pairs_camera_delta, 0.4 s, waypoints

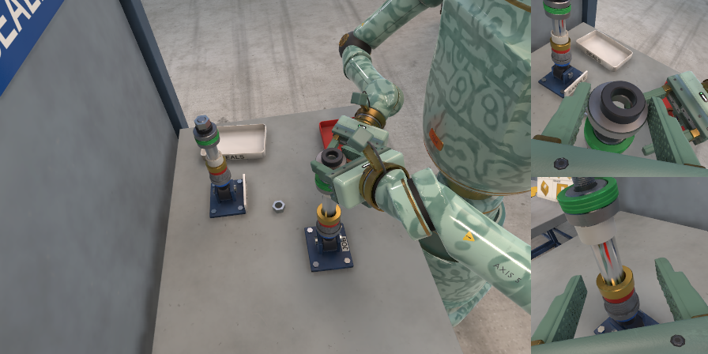R 155 -11 755, -54 80 -26, -81 -40 43, 66. L 118 -30 627, -37 -31 88, 88 -42 22, 54. Base. Camera 1562, -12 -63 -76

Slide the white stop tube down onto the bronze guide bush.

R: position x=-2 y=+4 z=-31 rotation rx=-9.7 ry=-3.4 rz=+4.7 | L: position x=+0 y=+0 z=+0 rotation rx=+0.1 ry=-0.1 rz=+0.0 grip=-10 | base forward=+0 left=+0 turn_left=+0.0
